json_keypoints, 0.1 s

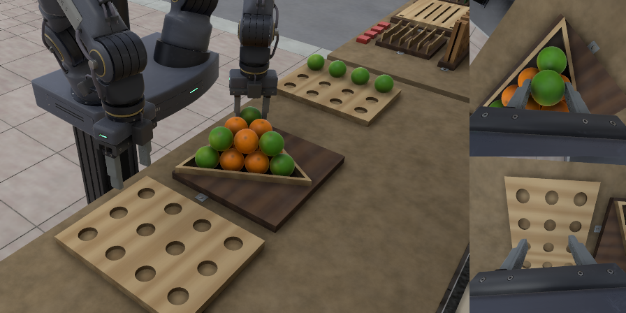R 400 -362 168, 0 0 -100, -15 99 0, 70. L 385 38 93, 0 0 -100, 76 65 0, 56. Base. Camera 952 -806 701, -48 66 -58, 79 61 3
{"right": {"points": [399.9, -362.4, 288.0, 406.3, -406.7, 168.1, 392.9, -318.2, 168.0]}, "left": {"points": [386.0, 38.0, 212.9, 414.2, 62.9, 92.8, 356.8, 13.7, 93.0]}, "base": [0.0, 0.0, 0.000]}

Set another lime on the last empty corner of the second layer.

{"right": {"points": [400.2, -362.4, 287.9, 406.6, -406.7, 167.9, 393.2, -318.2, 168.0]}, "left": {"points": [386.0, 38.0, 213.3, 419.6, 67.3, 93.2, 351.5, 9.1, 93.3]}, "base": [-0.1, -0.1, 0.000]}
